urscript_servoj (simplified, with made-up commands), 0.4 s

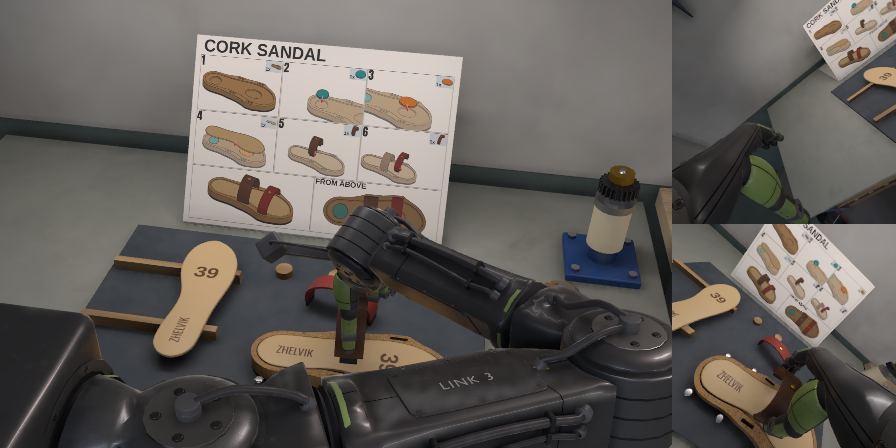R joints 87 67 -98 119 53 -58 59, 476 -263 94, -1 2 -100, 100 7 -1, 71, tips 15 5 125, 23 91 126, 6 91 125, -10 42 56, -22 41 51. L joints -2 107 17 125 88 -64 44, 409 341 268, 0 0 -100, -100 0 0, 96, tips 15 12 123, 21 -106 124, 4 -106 125, -13 -107 122, -28 -104 102. Torso joints 411. Base. Camera -274 -358 790, 80 12 -59, 16 -99 1
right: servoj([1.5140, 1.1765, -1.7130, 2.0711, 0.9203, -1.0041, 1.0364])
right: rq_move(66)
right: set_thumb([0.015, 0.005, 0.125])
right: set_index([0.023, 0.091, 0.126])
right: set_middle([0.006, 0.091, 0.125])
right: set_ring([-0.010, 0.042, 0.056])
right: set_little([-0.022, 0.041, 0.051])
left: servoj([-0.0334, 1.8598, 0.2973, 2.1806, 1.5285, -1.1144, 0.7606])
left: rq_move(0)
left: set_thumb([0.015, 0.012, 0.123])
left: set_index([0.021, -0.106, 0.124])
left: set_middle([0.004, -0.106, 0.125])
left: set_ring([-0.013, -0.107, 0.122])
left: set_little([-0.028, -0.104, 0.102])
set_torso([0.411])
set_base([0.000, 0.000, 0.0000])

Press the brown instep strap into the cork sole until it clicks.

right: servoj([1.4808, 1.1473, -1.7109, 2.1053, 0.8348, -1.0761, 1.1936])
right: rq_move(104)
right: set_thumb([0.016, 0.024, 0.125])
right: set_index([0.023, 0.083, 0.126])
right: set_middle([0.006, 0.083, 0.125])
right: set_ring([-0.011, 0.042, 0.056])
right: set_little([-0.021, 0.041, 0.051])
set_base([0.000, 0.000, 0.0001])
